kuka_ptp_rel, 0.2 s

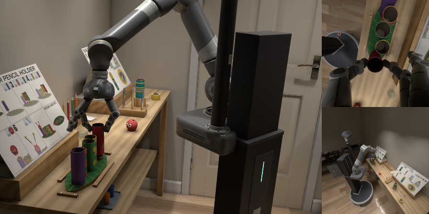R joints -14 27 57 112 -32 58 12, 256 451 141, -13 11 -99, 65 76 0, 37, tips 0 -32 176, 30 95 176, 0 29 178, -30 95 176. Torso joints 667. Base. Camera -849 1088 612, 73 -62 -29, -63 -77 4

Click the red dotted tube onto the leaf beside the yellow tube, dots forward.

PTP_REL {A1 -0.18, A2 0.22, A3 -0.23, A4 0.21, A5 -0.09, A6 -0.47, A7 0.27}
GRIP(22.7)
